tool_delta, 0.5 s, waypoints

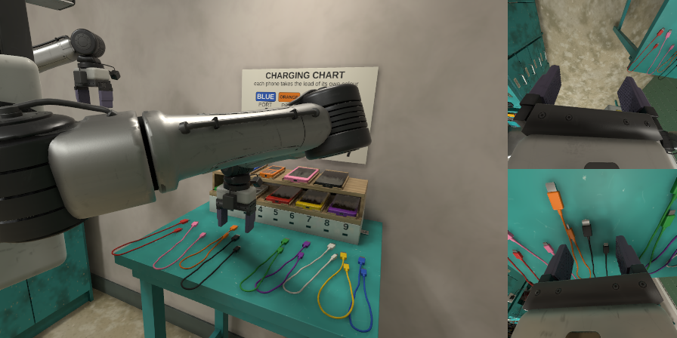R -39 326 690, 0 100 0, 92 0 -39, 70. L -500 25 893, -1 100 0, 90 1 -43, 94. Base. Camera 383, 1 24 97, 100 -3 0

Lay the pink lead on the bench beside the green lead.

R490376513500500494500 L500500500 B500500500
